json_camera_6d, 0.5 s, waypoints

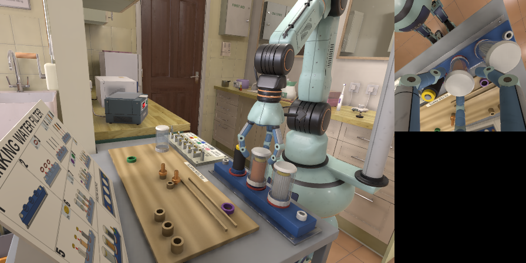R 179 62 623, -4 95 31, -56 24 -79, 63, tips 0 -39 147, 34 20 147, -34 20 147. Base. Camera 382, 6 -95 -31
{"arm": {"position": [0.179, 0.062, 0.623], "rotation": [0.825, 0.206, -0.527, -0.564, 0.238, -0.790], "gripper": 0.063, "thumb": [0.000, -0.039, 0.147], "index": [0.034, 0.020, 0.147], "middle": [-0.034, 0.020, 0.147]}, "base": [0.000, 0.000, 0.000]}

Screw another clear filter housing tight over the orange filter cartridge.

{"arm": {"position": [0.180, 0.062, 0.624], "rotation": [0.851, -0.136, 0.507, 0.524, 0.289, -0.802], "gripper": 0.063, "thumb": [0.000, -0.039, 0.147], "index": [0.034, 0.020, 0.147], "middle": [-0.034, 0.020, 0.147]}, "base": [0.000, 0.000, 0.000]}
